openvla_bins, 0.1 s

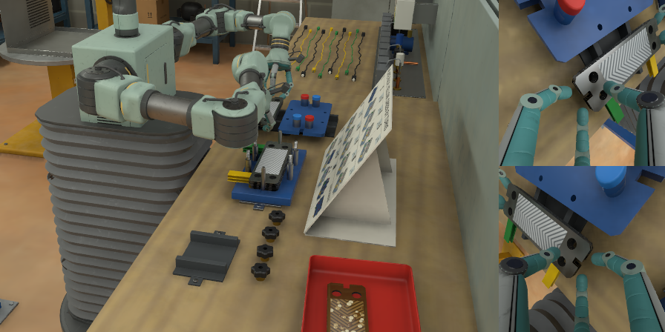R 27 -125 1657, 11 52 85, -19 85 -50, 45, tips 0 -43 147, 21 12 147, -21 12 147. L 80 -233 1871, -12 99 -7, -17 -9 -98, 45, tips 0 43 146, 22 -12 147, -21 -10 146. Base. Camera 692, 1 -89 -46

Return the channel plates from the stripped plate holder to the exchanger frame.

128 128 128 128 128 128 81 128 128 128 128 128 128 128 128 128 128 128 128 128 128 128 80 128 128 128 128 128 128 128 128 128 128 128 128
